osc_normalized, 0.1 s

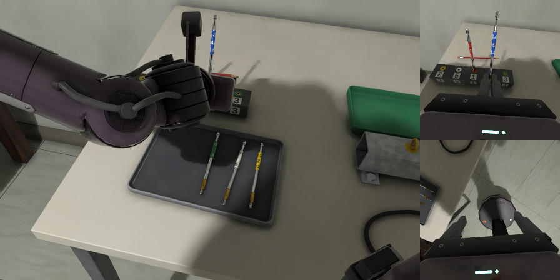R 369 71 185, 0 0 -100, 0 -100 0, 110. L 448 527 86, 51 66 -55, 80 -60 1, 5. Camera 248 114 441, 31 60 -74, 91 -42 3

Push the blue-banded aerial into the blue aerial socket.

[0.000, 0.000, 0.000, 0.000, 0.000, 0.000, -1.00, 0.036, 0.040, -0.021, 0.089, -0.061, 0.006, 1.00]
